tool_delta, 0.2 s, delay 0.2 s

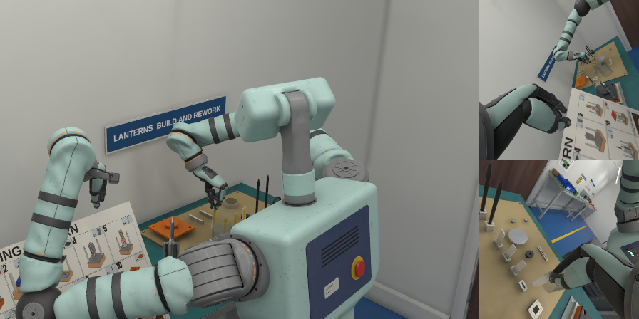R -28 828 1648, 0 100 0, 88 0 -47, 0, tips 13 35 104, 14 46 105, 5 37 55. L -263 633 1262, 1 99 17, -5 17 -98, 9, tips 13 -29 105, 18 -50 105, 4 -50 106. Base. Camera 957, 2 39 92, 100 -5 0

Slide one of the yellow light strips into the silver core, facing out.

R458505448498502429500t500506498i501495498m500500500 L499501500500500500499i500500499m500500500 B500500500
